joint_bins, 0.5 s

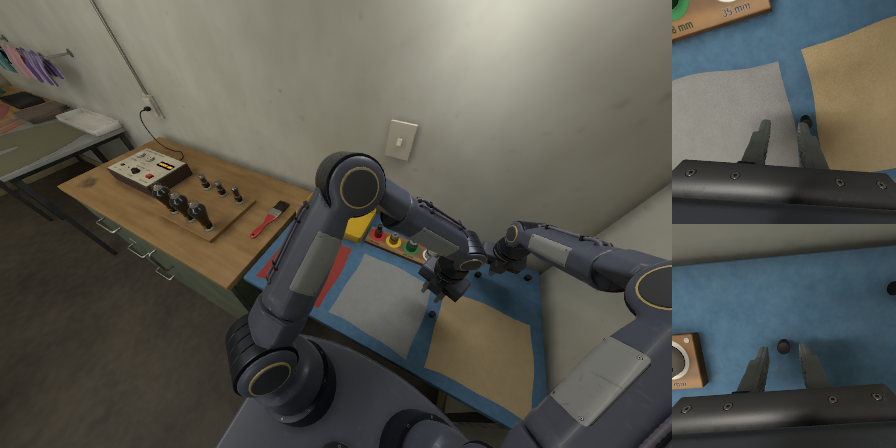R joints 1 48 1 80 -29 45 16, 596 -221 889, 17 1 -99, 1 -100 0, 35. L joints -28 53 16 91 -35 56 44, 415 -81 915, 0 0 -100, -34 -94 0, 31. Torso joints 530. Base. Camera 42 35 1541, 58 31 -76, 47 -88 0

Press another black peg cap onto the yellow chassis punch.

128 128 128 128 128 128 128 81 113 140 125 131 126 116 146 71 128 128 128 128
